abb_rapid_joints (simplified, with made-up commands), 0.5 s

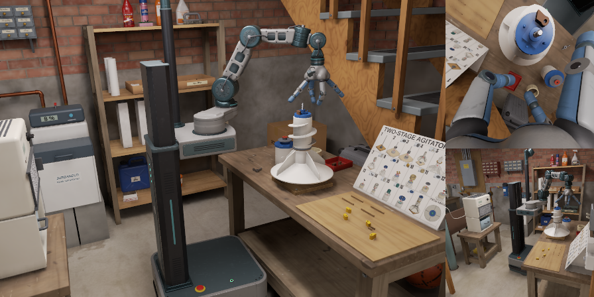R joints -42 76 22 81 0 77 -118, 532 -122 360, 0 0 -100, 9 100 0, 32, tips 0 -25 157, 124 0 138, 0 26 157, -124 0 138. Torso joints 595. Base. Camera -402 -1599 712, 29 90 -31, 95 -32 -5
MoveAbsJ [-42.2,75.9,21.7,80.9,0.1,77.1,-118.4], v10, fine, tool0;
g_MoveTo 32.3;
Set_thumb [0.0,-25.3,157.0];
Set_index [124.0,0.0,138.1];
Set_middle [0.0,26.0,157.4];
Set_ring [-124.0,0.0,137.9];
Set_torso [595.2];
Set_base [0.0,0.0,0.0];

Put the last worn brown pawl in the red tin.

MoveAbsJ [-39.4,86.0,8.9,88.9,1.4,82.0,-149.8], v300, fine, tool0;
g_MoveTo 32.1;
Set_thumb [0.0,-25.5,157.1];
Set_index [124.3,0.0,137.9];
Set_middle [0.0,26.1,157.8];
Set_base [0.1,0.0,0.0];
